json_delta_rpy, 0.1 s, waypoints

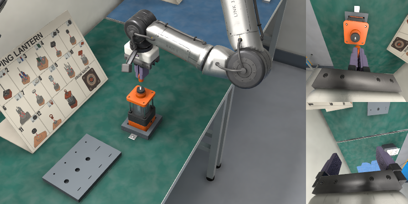R 576 -149 389, 0 0 -100, 0 100 0, 94. L 161 88 214, 0 0 -100, -11 -99 0, 3. Base. Camera 1008 584 1046, -63 -34 -70, -47 88 -1

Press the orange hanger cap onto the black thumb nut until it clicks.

{"right": {"position": {"x": -0.2, "y": -0.4, "z": 0.3}}, "left": {"position": {"x": 12.3, "y": 4.9, "z": 3.2}, "rotation": {"roll": 0.0, "pitch": 0.0, "yaw": 4.3}, "grip": 0.00}, "base": {"forward": -0.6, "left": 0.0, "turn_left": 0.0}}
